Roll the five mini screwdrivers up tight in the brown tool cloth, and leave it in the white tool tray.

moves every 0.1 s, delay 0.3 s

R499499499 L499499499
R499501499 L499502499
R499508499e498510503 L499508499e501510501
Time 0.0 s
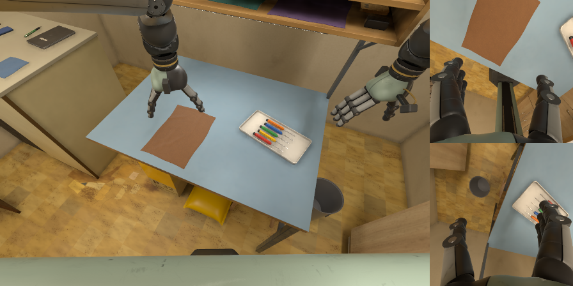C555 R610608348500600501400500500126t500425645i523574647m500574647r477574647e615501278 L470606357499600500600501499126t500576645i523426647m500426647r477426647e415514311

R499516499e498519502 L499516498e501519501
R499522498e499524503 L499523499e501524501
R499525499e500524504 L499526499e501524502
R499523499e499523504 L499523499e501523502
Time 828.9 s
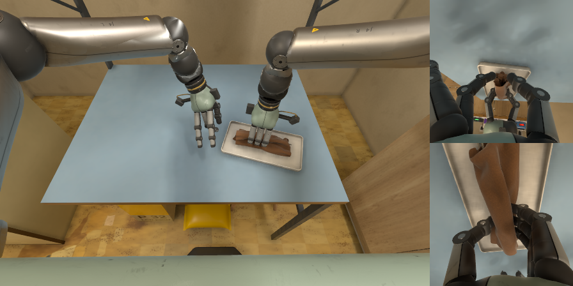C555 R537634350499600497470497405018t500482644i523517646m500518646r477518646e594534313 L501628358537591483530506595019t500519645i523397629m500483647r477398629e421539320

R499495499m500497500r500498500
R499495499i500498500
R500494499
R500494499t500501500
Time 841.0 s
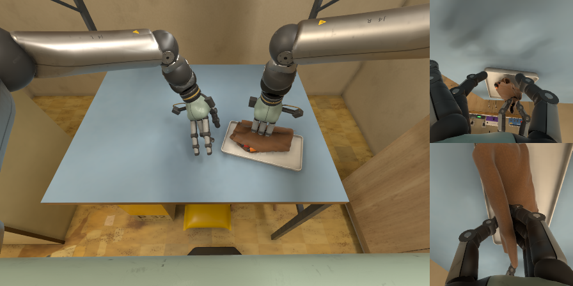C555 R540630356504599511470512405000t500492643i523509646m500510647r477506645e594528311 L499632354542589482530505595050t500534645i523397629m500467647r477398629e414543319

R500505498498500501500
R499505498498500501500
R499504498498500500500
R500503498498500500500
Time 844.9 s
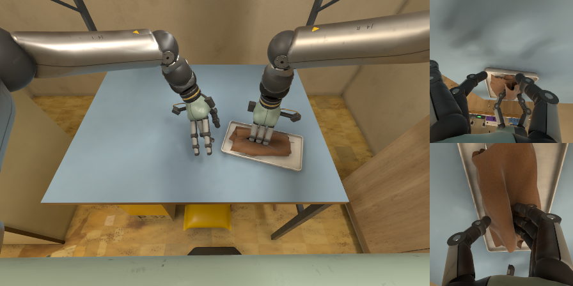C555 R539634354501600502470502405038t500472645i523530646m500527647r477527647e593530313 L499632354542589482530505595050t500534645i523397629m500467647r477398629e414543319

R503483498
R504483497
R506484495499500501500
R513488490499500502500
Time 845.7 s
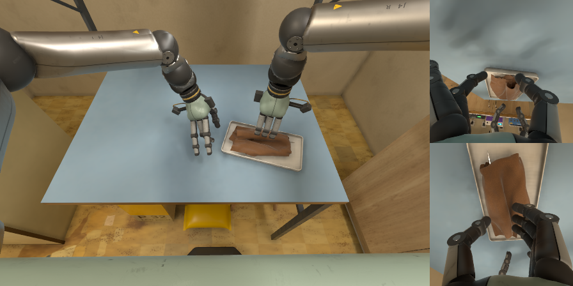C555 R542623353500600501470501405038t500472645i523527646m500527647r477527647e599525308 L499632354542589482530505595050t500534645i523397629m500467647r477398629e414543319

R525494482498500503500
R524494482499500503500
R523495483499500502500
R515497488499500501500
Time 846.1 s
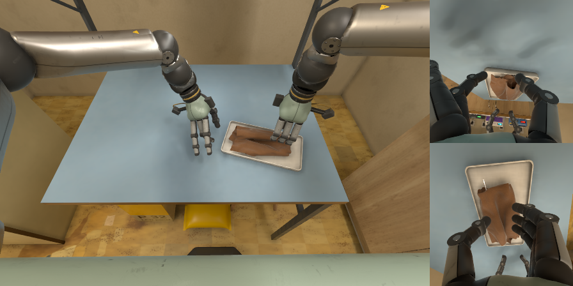C555 R554621344495600500470498405038t500472645i523527646m500527647r477527647e611524299 L499632354542589482530505595050t500534645i523397629m500467647r477398629e414543319

hold
hold
hold
hold
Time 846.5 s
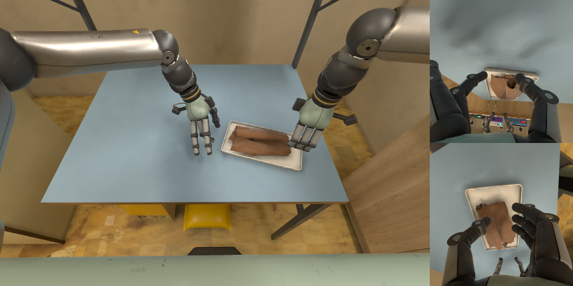C555 R563619338492600499470496405038t500472645i523527646m500527647r477527647e621525290 L499632354542589482530505595050t500534645i523397629m500467647r477398629e414543319

hold
Rt500497501i500504501m500502501r500504501
Rt500486504i500519503m500513503r500517502
Rt500473504i500546500m500530503r500543501
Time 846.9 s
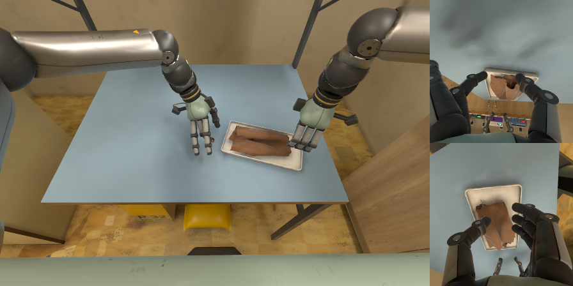C555 R563619337492600498470496405038t500472645i523527646m500527647r477527647e621525290 L499632354542589482530505595050t500534645i523397629m500467647r477398629e414543319

Rt500462501i500560490m500538500r500567485
Rt500465498i500550486m500536497r500558481
Rt500475496i500529486
Ri500513491m500511497r500515489
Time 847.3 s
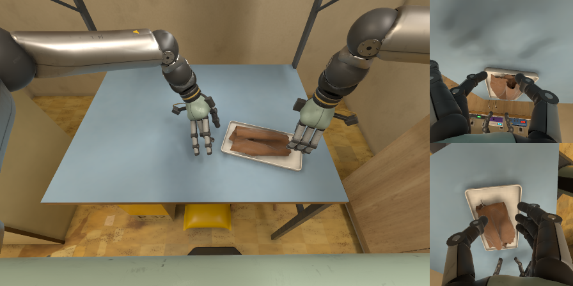C555 R563619337492600498470496405059t500462648i523545650m500538650r477542650e621525290 L499632354542589482530505595050t500534645i523397629m500467647r477398629e414543319

Rt500491497i500510492r500507495
Rt500495498i500509493
R500500499500500501500t500501499m500497500 L501498498500500501500t500496500m500504500
R502502498501500502500t500507500m500493500 L504497496500500503500t500493500m500507500
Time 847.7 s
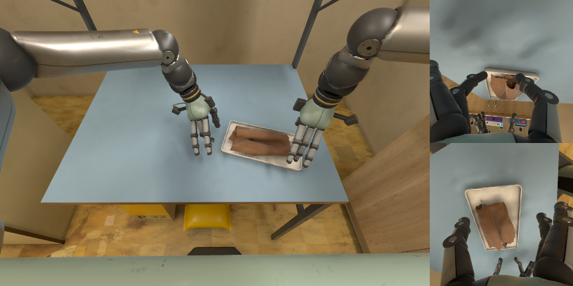C555 R563619337492600498470496405126t500429647i523594636m500573647r477599632e621525290 L499632354542589482530505595050t500534645i523397629m500467647r477398629e414543319

R504503497501500503500t500510500m500490500 L506495495500500504500t500490500m500510500
R505503497501500504500t500511500m500489500 L506495495500500505500t500488500m500512500
R504503498500501504500t500509499m500489499 L506495495500501505500t500488500m500512500
R503504498500501503500t500508499m500489499 L506495495500501505500t500488500m500512500
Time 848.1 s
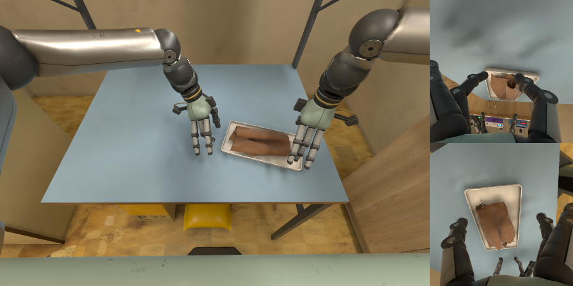C555 R564619337490600499470496405125t500428645i523603629m500571647r477603629e622526289 L500631353540590482530506595045t500532645i523397629m500470647r477398629e416542319

R503503498501500503500m500489500 L505495495500500505500t500493498i500501501m500510497r500501501
R503503498501500503500t500506500m500489500 L505496495500500505500t500499500i500499500m500501500r500499500
R503503498501500504500t500506500m500489500 L506496495500500505500t500498500m500501500
R503503498501500504500t500508500m500488500 L506497496500500504500t500496499i500501501m500505499r500501500
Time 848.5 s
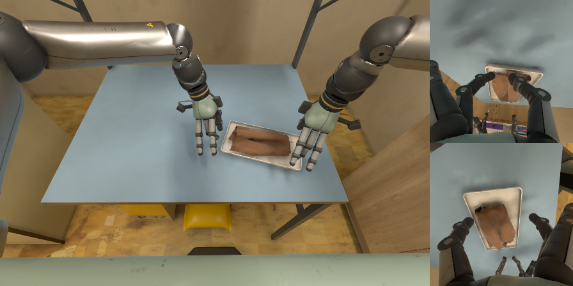C555 R565621337485599499469494405099t500439645i523603629m500557647r477603629e625529286 L502629352533593482530508595020t500520645i523397629m500483647r477398629e421539320

R504503498500500503500t500509500m500488500 L505499496500501503500t500486495i500504503m500520491r500503503
R503504498500500503500t500509500m500488500 L504501496500501503500t500498500i500500499m500501500r500499499
R502504498501500503500t500509500m500488500 L505502496500500503500t500496499i500499499m500504499r500498498
R502503498501500503500t500509500m500488500 L505502496500500503500t500504502i500498498m500492504r500496497
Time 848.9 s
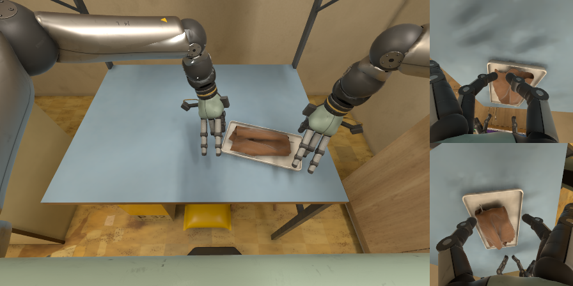C555 R567623336480598500470494405081t500445645i523603629m500544646r477603629e629532282 L505628350526595482530510595012t500516645i523398629m500487646r477398630e427537321

R501503498500501503500t500509500m500488500 L506501496501501503500
R501503498500501503500t500509500m500488500 L505501497501500503500i500496496
R500503499500500503500t500510500m500488500 L505502497500500503500i500497498m500497501
R500503499500500503500t500511500m500495500 L505502496500500503500
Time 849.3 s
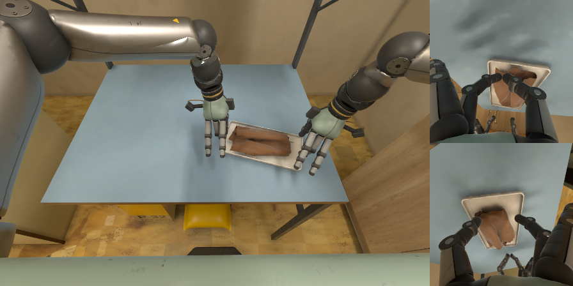C555 R568625336475597501470493405058t500455645i523603629m500530647r477603629e631534279 L507629349522596481530512595000t500511643i523402633m500493644r477400632e432536322

R500504499t500512500m500495500 L505502496500501503500i500496496
R500503498501500502500t500512500m500496500 L505501496501501503500i500496496
R500503498501500503500t500513500 L506501496501500503500i500497497
R501503498500500503500t500513500 L505501496500500503500
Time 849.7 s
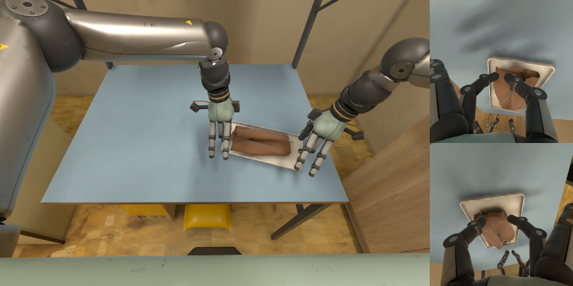C555 R569627336471596501470492405035t500465645i523603629m500518647r477603629e633536277 L510630348517597482530513595008t500514645i523401633m500488646r477397629e437536322

R500504499500501502500t500504499m500494498r500499501 L505501496500500503500
R500504500500501502500t500511496i500497502m500483493r500495504 L505502497501500503500
R500503499500500502500t500503500i500499500m500501500r500499500 L504501497
R500503498501500503500t500503499m500499500
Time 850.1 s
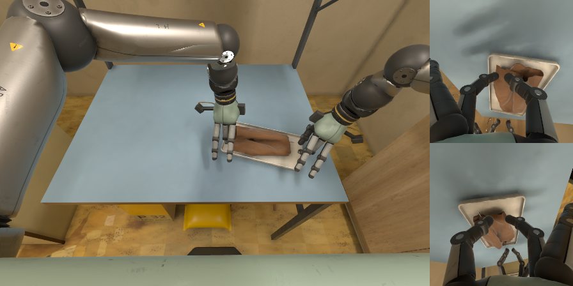C555 R569629336467594501470491405018t500478645i523603629m500514647r477603629e634538276 L512631347512598482530513595009t500514645i523398629m500488646r477397629e443536322

R500503498501500503500t500500502i500502498m500510504r500503498
R500503499500500502500t500500501r500502499
R500502499500500502500i500501500
R499501499
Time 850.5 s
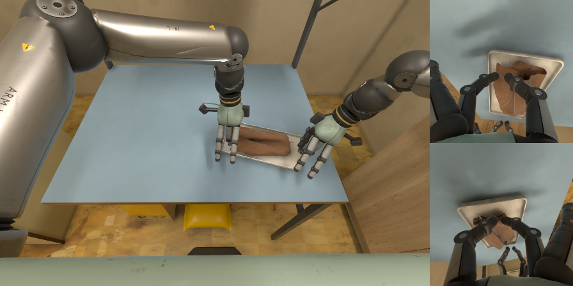C555 R569631336464593502470490405006t500484644i523601630m500508645r477600631e635540274 L514632346510598483529514595009t500514645i523398629m500488646r477397629e446536322

hold
Rr500501499
hold
hold
